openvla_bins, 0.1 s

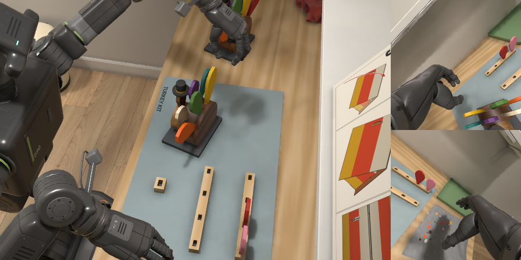R -111 231 813, 0 62 78, 98 15 -11, 96, tips 15 -12 123, 21 106 124, 4 106 125, -13 107 122, -28 104 102. L 81 -188 1083, -1 65 76, -92 -30 24, 30, tips 15 -25 124, 23 -69 126, 6 -70 126, -10 -40 66, -21 -39 60. Base. Camera 1073, 0 -62 -78

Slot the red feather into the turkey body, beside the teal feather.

128 128 128 128 128 128 255 128 128 128 128 128 128 128 128 128 128 128 128 128 128 128 132 143 118 130 127 127 81 128 128 128 128 128 128 128 128 128 128 128 128 128 128 128 128 128 128
